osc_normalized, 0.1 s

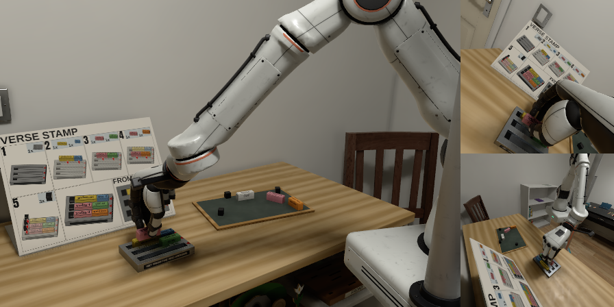R 422 565 79, 18 5 -98, 91 38 19, 13, tips 21 49 176, 34 83 178, 9 83 178, -15 61 80, -31 59 72. Camera -533 620 548, 92 -24 -29, -25 -97 2

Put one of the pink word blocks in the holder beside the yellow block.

[-0.009, 0.007, -0.012, -0.009, -0.005, 0.001, 1.00, 0.000, 0.000, 0.000, 0.000, 0.000, 0.000, 0.000, 0.000, 0.000, 0.000, 0.000, 0.000, 0.000, 0.000, 0.000]
